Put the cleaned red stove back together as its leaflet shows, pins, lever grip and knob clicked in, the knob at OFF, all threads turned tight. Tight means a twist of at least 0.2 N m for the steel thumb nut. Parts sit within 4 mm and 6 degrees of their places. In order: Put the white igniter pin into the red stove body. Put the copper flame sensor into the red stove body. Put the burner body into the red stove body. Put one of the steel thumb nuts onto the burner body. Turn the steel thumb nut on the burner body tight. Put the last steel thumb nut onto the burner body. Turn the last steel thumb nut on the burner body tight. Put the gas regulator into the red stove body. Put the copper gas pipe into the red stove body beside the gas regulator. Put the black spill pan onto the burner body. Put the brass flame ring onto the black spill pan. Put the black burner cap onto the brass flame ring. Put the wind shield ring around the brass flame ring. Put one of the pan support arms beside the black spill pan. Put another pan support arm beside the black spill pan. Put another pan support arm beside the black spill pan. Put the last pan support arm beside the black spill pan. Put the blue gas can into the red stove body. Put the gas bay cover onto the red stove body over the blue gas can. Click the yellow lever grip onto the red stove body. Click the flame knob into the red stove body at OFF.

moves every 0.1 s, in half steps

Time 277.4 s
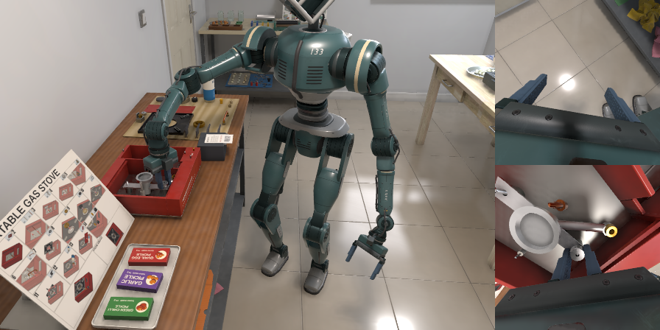C532 R427692523500600500571500570024e443622595 L610789516458584467439501579110e630675565

R500500500498610500500
R500500500500610500500
R500500500500610500500
R500500500500610500500e500498498
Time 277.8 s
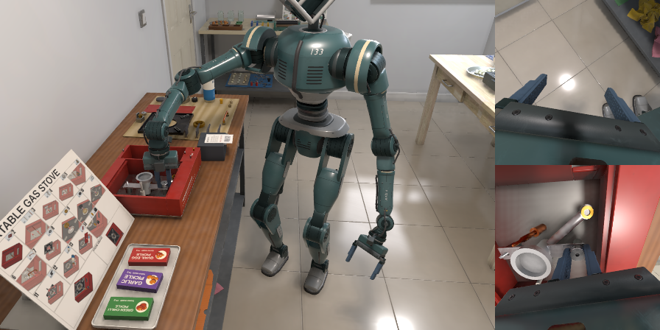C532 R427692523500600500600500499024e443622595 L610789516458584467439501579110e630675565

R500500500498608501500
R500500500498608501500
R500500500500610500500
R500500500500610500500
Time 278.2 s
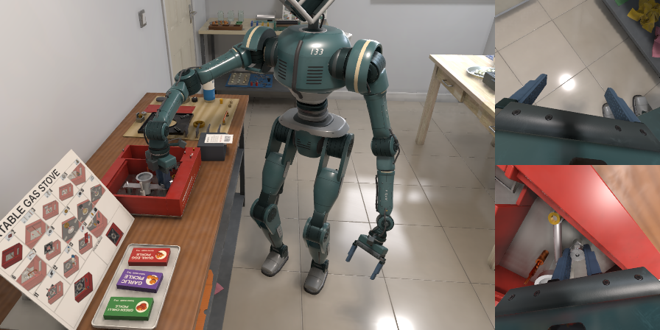C532 R427692523500600500570500428024e443623596 L610789516458584467439501579110e630675565

R500500498498610500500
R502502499498608500500e500500500
R500502498498608500500
R500502498498610500500
